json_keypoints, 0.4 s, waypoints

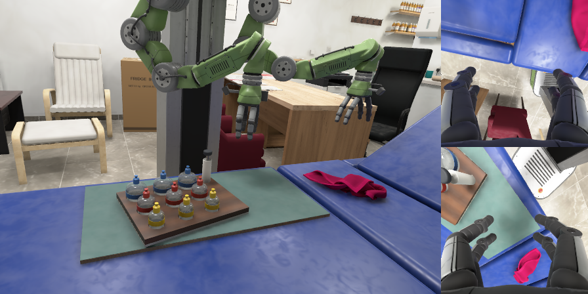R 329 -25 870, 0 0 -100, -69 73 0, 69, tips 19 -43 147, 18 43 147, -18 42 147, -18 -43 146. L 376 469 886, 0 0 -100, 0 -100 0, 126, tips 18 74 147, 18 -74 147, -18 -74 147, -18 74 147. Base. Camera 1024 -590 1134, -78 53 -34, 54 84 7
{"right": {"points": [328.9, -25.1, 990.2, 359.9, -57.4, 870.3, 298.5, 7.4, 870.2], "thumb": [18.5, -42.8, 146.7], "index": [18.4, 42.5, 146.6], "middle": [-18.4, 42.5, 146.6], "ring": [-18.4, -42.7, 146.4]}, "left": {"points": [376.0, 469.2, 1006.0, 375.8, 396.1, 886.0, 375.9, 542.2, 886.0], "thumb": [18.4, 74.0, 146.6], "index": [18.4, -74.1, 146.5], "middle": [-18.4, -74.1, 146.5], "ring": [-18.4, 74.1, 146.5]}, "base": [0.0, 0.0, 0.000]}

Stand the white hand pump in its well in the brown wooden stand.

{"done": true}
